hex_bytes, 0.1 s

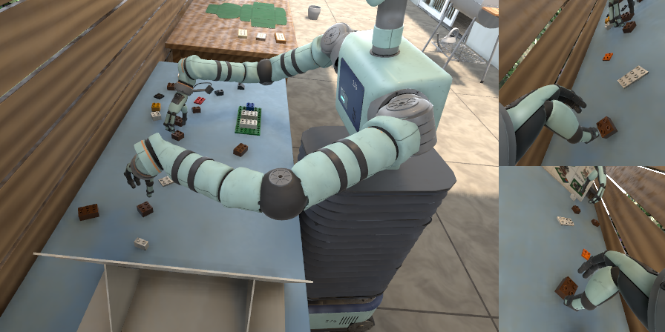R -193 658 964, 1 100 0, -53 1 -85, 45, tips 13 10 104, 18 68 105, 3 68 105. L -225 620 613, 0 100 0, 76 0 -65, 40, tips 13 -13 104, 18 -66 105, 3 -66 105. Base. Camera 1448, 6 65 76, 100 -9 0

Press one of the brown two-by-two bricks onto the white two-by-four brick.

8008008008008008006F48008008008008008008008008008008008008008008007FF800800800800800800800800800800800800
